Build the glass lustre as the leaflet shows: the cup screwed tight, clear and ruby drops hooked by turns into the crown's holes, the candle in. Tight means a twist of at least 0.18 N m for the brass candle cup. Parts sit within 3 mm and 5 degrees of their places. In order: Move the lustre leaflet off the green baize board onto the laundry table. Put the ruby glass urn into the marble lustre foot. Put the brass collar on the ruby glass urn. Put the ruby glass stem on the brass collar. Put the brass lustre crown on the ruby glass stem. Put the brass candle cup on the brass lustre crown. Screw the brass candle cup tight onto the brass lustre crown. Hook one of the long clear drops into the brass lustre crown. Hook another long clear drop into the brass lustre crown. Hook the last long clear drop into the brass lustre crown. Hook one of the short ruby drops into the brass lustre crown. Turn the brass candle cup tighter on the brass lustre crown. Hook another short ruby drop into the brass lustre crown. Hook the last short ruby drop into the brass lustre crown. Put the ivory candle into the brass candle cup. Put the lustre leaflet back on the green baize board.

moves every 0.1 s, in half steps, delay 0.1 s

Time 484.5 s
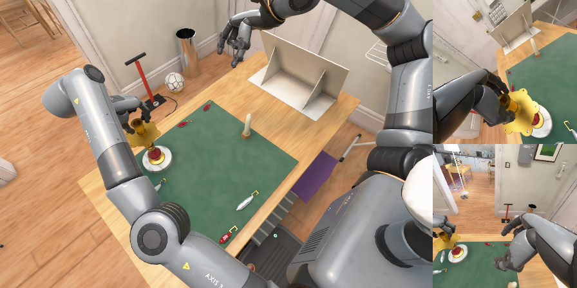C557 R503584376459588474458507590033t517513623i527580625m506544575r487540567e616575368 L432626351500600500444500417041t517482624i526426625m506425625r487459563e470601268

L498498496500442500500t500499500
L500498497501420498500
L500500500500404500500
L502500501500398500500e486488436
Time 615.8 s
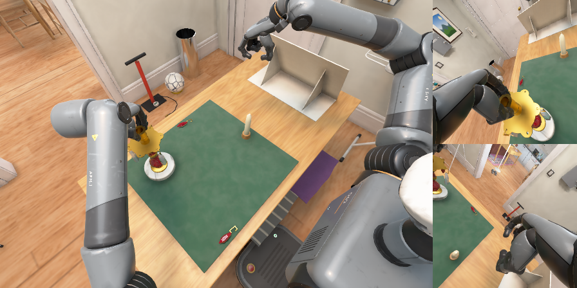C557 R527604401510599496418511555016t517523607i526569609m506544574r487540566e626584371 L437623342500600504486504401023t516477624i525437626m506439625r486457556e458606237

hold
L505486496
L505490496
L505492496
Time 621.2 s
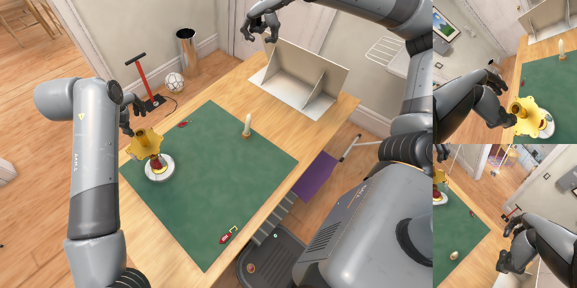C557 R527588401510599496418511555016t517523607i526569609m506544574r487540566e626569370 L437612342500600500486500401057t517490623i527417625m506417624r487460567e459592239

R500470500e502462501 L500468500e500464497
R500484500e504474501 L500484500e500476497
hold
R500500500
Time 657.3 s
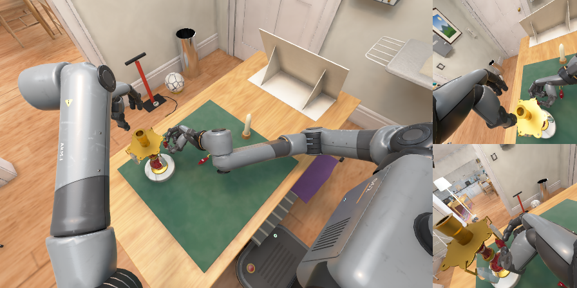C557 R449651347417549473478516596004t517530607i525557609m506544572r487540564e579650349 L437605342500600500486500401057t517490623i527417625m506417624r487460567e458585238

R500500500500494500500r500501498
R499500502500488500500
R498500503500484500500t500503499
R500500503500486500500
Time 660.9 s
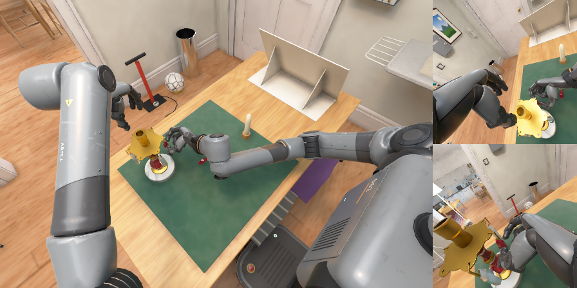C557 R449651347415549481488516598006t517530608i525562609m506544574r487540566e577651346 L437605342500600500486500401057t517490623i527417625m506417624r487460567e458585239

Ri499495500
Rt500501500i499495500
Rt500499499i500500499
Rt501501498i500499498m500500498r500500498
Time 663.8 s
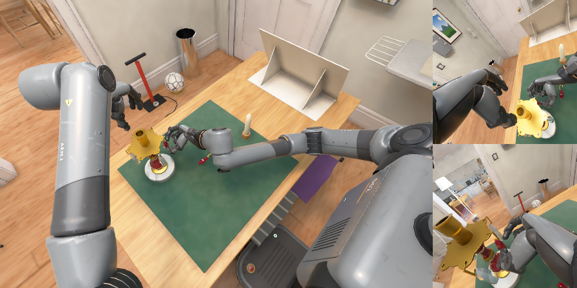C557 R449651347418549472476516596010t517527608i525564609m506543572r487540564e580650350 L437605342500600500486500401057t517490623i527417625m506417624r487460567e458585238

hold
Rm500500501r500500501
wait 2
Li500499500m500501500
Lt500505501i501494501m500510497
Lt499513501i501487501m500529481
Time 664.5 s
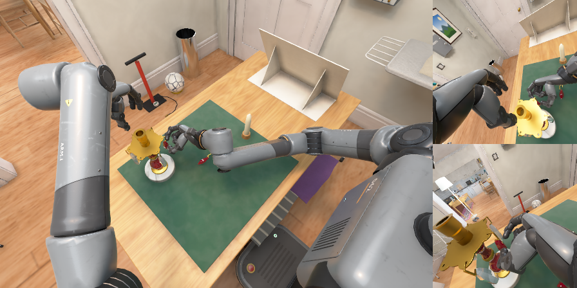C557 R449651347418549472476516596010t517527608i526565609m506543575r487540566e580650350 L437605342500600500486500401057t517490623i527416625m506418624r487460567e458585238

Lt500519499i502482499m500535463
Lt500517497i501486498m500526460
Li501492498
Lt500505499
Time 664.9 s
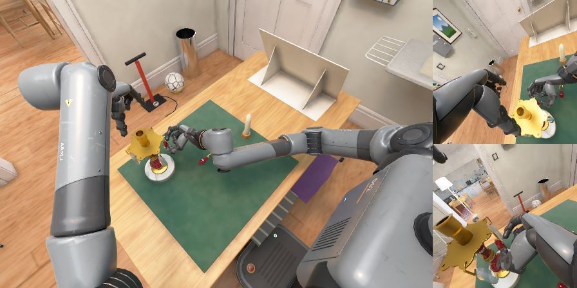C557 R449651347418549472476516596010t517527608i526565609m506543575r487540566e580650350 L437605342500600500486500401068t517510623i529396624m506455584r487460567e458585238

Lm500500494
hold
hold
hold
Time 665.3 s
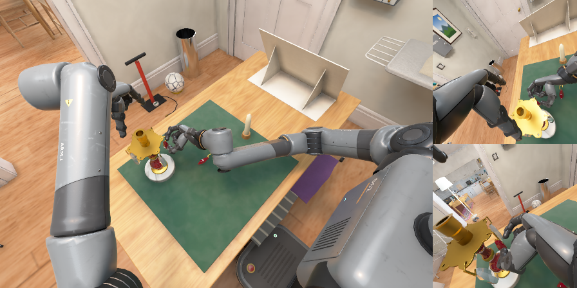C557 R449651347418549472476516596010t517527608i526565609m506543575r487540566e580650350 L437605342500600500486500401071t517513622i529396624m506456576r487460567e458585238

Le499514504
Le498530513
R500498500 Le499544519
Le501550523
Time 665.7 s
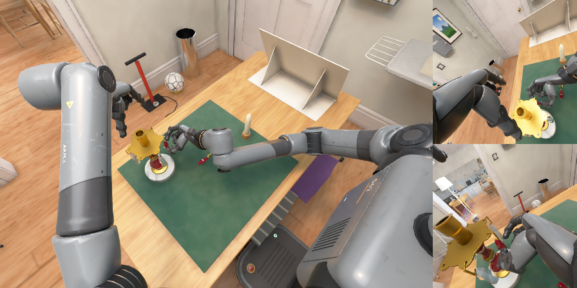C557 R449651347418549472476516596010t517527608i526565609m506543575r487540566e580651350 L437605342500600500486500401070t517513622i529396624m506456575r487460567e458588240

Re500500500 Le504550525
L500502500e506546529
Le510544531
Le510536524
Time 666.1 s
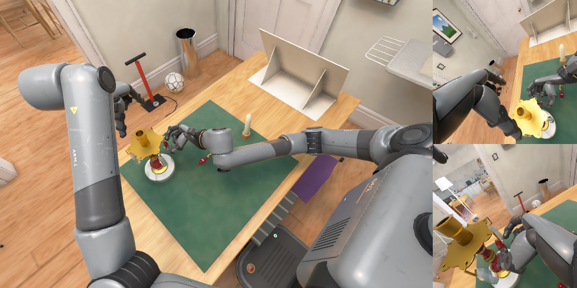C557 R449650347418549472476515596010t517527608i526565609m506543575r487540566e580650350 L436605342500600500486500401070t517513622i529396624m506456575r487460567e459598245

hold
L501500498
hold
hold
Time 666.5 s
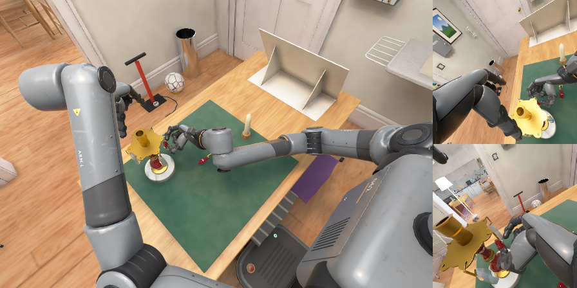C557 R449651347418549472476516596010t517527608i526565609m506543575r487540566e580650350 L437605342500600500486500401070t517513622i529396624m506456575r487460567e460603248

R512494504
R525486510
R536474518500498500500e530494524
R540460526500492500500 L503500502500498500500t501498501i500502501
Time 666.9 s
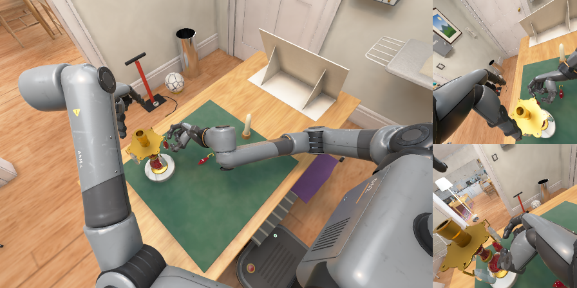C557 R452649349418549472476516596010t517527608i526565609m506543575r487540566e582651351 L436605342500600500486500401070t517513622i529396624m506456575r487460567e460603248

R543438540500484500500 L510512503499494504500t500492502i499508501
R546420553498478499500 L520530502497486510500t500489502i499511501
R550408558500474500500e548444566 L537552507496474517500t500487501i499511498
R550406558500472500500e551434566 L555570512494466523500i499509494
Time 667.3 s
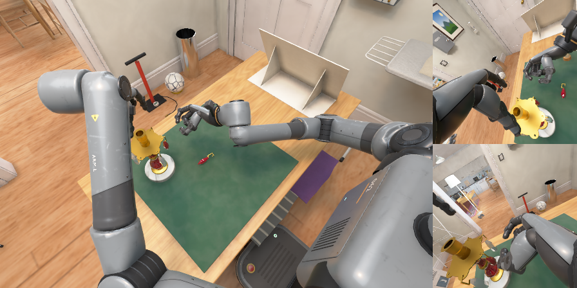C557 R462634358422549461464516592010t517527608i526565609m506543575r487540566e590646360 L439610342494600499494498400057t517505624i528407626m506456575r487460567e460605246

R553404560500472500500 L573586518493460527500i499510488
R551406559498472499500 L584594523492456529500i499511486
R545418554498476499500 L587602526492454529500t499499496i499511490
R537432544500480500500 L583604525493456527500t500494491i499510495
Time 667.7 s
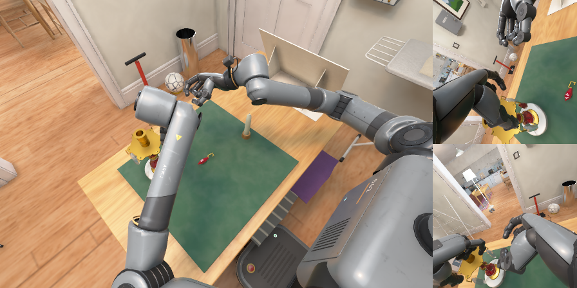C557 R473614369431549447447515583010t517527608i526565609m506543575r487540566e601631372 L455629346476597489525495403042t517497624i527422611m506456575r487460567e461614244

R527450531500484500500 L575610519493460524500t500489485i499505499
R518466520500490500500 L565612512492462521500t501490487i500504500
R507482510500494500500 L554620507493466517500t500491492
L544620500493470513500t500492498i500501500
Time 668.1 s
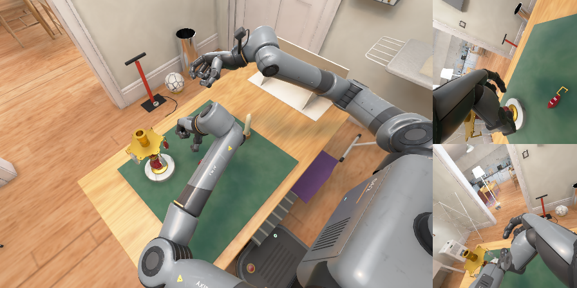C557 R479604375437549440438515577010t517527608i526565609m506543575r487540566e604623376 L470653349466590475554497416026t518485609i526430609m506456575r487460567e468624255

L534612497493474510500t500496498i500505498m500500499r500500499e536538528
L523598495494478508500t500499499i500501500r500499500
L516570494498486506500t500497499r500500501
L511546495499492502500t500496499i500503499m500500499r500500499
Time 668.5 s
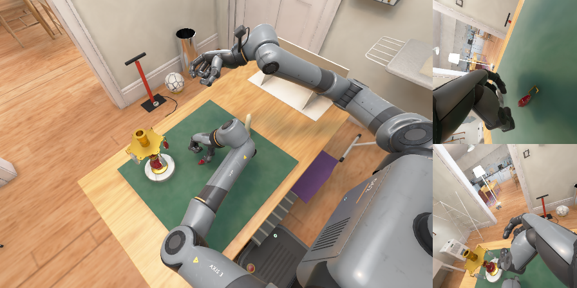C557 R479604375437549440438515577010t517527608i526565609m506543575r487540566e604623376 L477675348465587464569498427019t518479607i526432609m506456574r487459566e476633262

L504522498500496500500t500499500i500499500m500500501r500501500
Lt500499500m500500501
L500500500500500500500r500500501
hold
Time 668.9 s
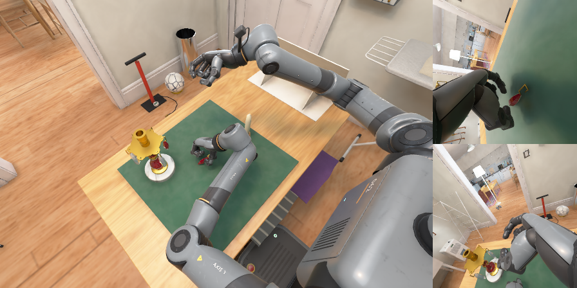C557 R479604375437549440438515577010t517527608i526565609m506543575r487540566e604623376 L477679348465586463571499429016t518476607i526431609m506456575r487460567e479635263

hold
L498508499
L497518498500498500500
L497522498
L500520500500498500500
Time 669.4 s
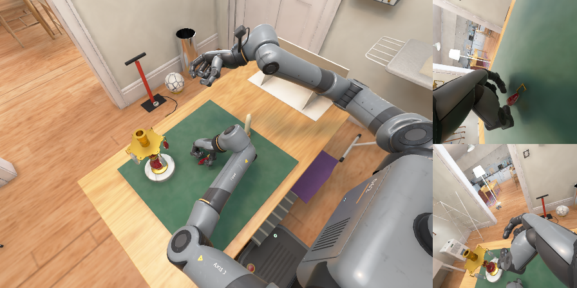C557 R479604375437549440438515577010t517527608i526565609m506543575r487540566e604623376 L477682347465586463571498430016t518476607i526431609m506456575r487460567e479636262

L500518500
L500514500
L500508500
hold
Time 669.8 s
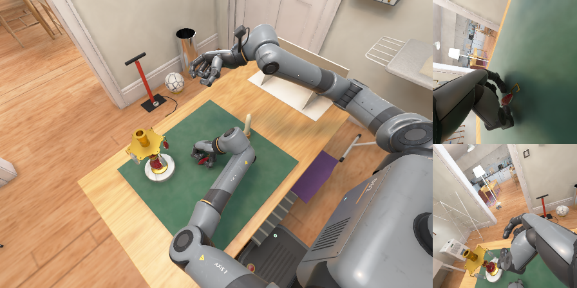C557 R479604375437549440438515577010t517527608i526565609m506543575r487540566e604623376 L477685348466586463572498430016t518476607i526431609m506456575r487460567e480637263

hold
R500500500 Lt500498501i500502501
Lt500496500i500504500
Lt500496500i500505500
Lt500497500i500505500
Lt500498500i500504500
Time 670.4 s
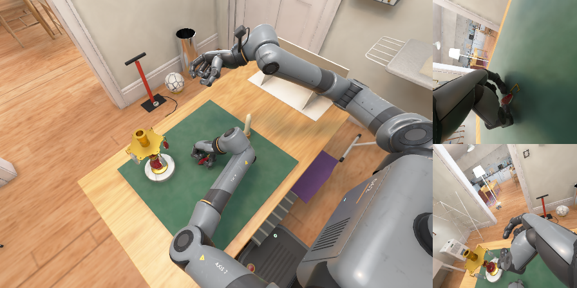C557 R479604375437549440438515577010t517527608i526565609m506543575r487540566e604623376 L477685348466586463572499430011t518473607i526435609m506456575r487460567e480637263

L498502499t500498500i500504500
Lt500498500i500504500
Lt500497500i500504500
Lt500501500i500500501
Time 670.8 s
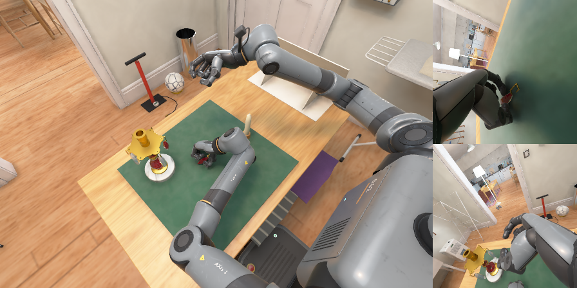C557 R479604375437549440438515577010t517527608i526565609m506543575r487540566e604623376 L477685348466586463572499430007t518471608i525439608m506456575r487460567e480637263

Lt500499499i500501499m500500498r500500498
Lt500498498i500502498m500500497r500500497
Lt501496499i500504499m500500497r500500497
Lm500500497r500500497
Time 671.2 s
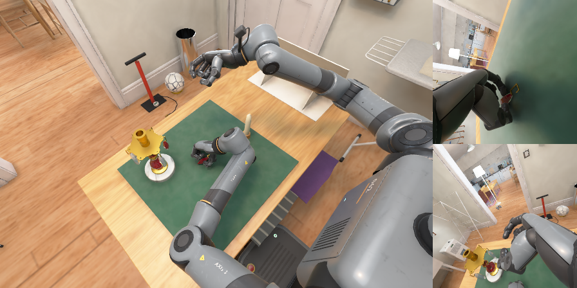C557 R479604375437549440438515577010t517527608i526565609m506543575r487540566e604623376 L477685348466586463572499430006t517470607i525440608m506456573r487460565e480637263

Li500503500m500500497r500500497
Li500503499m500500497r500500497
L501500498m500500497r500500497
L501488498m500500497
